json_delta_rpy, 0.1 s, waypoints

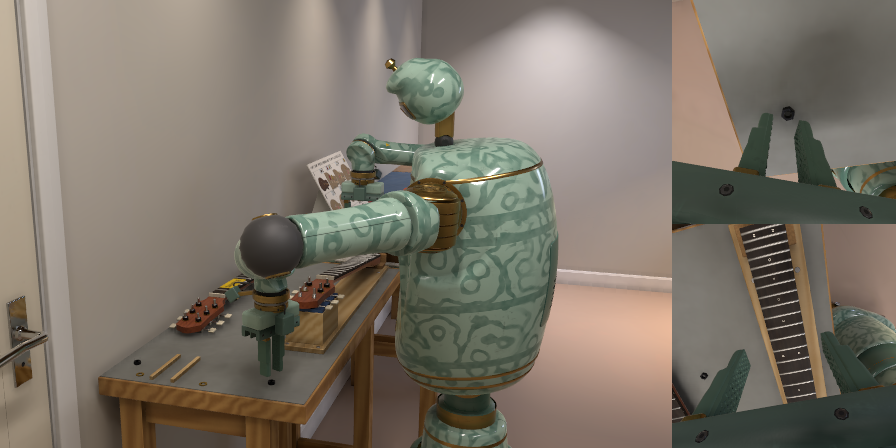R 339 -470 163, 0 0 -100, -100 1 0, 70. L 354 235 38, 1 0 -100, -40 -92 -1, 23. Base. Camera -90 1447 606, 25 -94 -22, -97 -26 1

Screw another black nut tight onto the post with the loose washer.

{"right": {"position": {"x": 0.2, "y": -0.6, "z": -0.9}, "rotation": {"roll": 0.3, "pitch": 0.1, "yaw": 0.0}}, "left": {"position": {"x": 1.7, "y": -3.7, "z": -12.1}, "rotation": {"roll": 0.0, "pitch": 0.0, "yaw": -0.1}}, "base": {"forward": 0.4, "left": -0.1, "turn_left": 0.0}}
